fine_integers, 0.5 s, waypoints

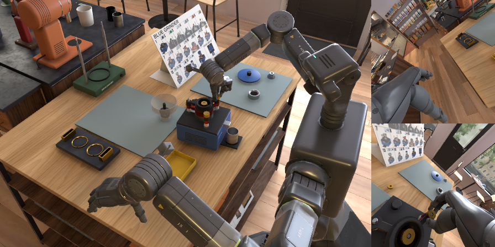R 458 -274 185, 0 0 -100, -2 -100 0, 17, tips 15 30 124, 24 62 125, 6 62 125, -10 41 63, -21 40 57. L 398 488 408, 0 0 -100, -100 0 0, 96, tips 15 12 123, 21 -106 124, 4 -106 125, -13 -107 122, -28 -104 102. Base. Camera 27 858 1142, 34 -65 -68, -90 -44 -2
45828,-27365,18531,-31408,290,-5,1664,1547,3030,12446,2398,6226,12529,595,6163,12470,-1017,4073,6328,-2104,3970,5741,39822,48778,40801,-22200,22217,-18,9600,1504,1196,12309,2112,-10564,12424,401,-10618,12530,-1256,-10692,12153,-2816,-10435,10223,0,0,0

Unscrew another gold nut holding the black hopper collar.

45759,-27444,18598,-26487,-16893,73,188,1640,4794,11856,2277,5309,12233,586,5640,12314,-1011,4073,5855,-2097,3986,5463,39771,48697,40860,-22195,22208,-6,9600,1503,1195,12310,2112,-10563,12425,401,-10616,12531,-1257,-10692,12153,-2817,-10435,10224,-1,-5,0
